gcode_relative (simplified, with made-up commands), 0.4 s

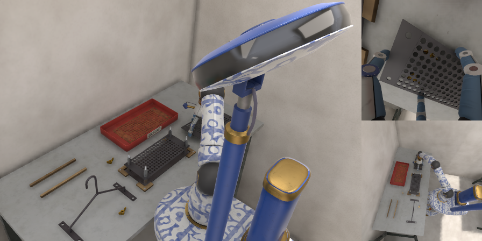R 431 -449 27, 0 9 -100, -1 -100 -9, 142, tips 0 -76 146, 72 39 146, -69 37 147. Base. Camera -316 699 1130, 48 -63 -61, -76 -64 7

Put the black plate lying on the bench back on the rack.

G91 G1 X-0.6 Y-0.6 Z4.9 A0.0 B0.0 C0.0 S127.1
M100 (thumb) 0.0 -2.3 -0.3
M100 (index) -2.0 0.9 -1.0
M100 (middle) 1.6 2.0 0.0
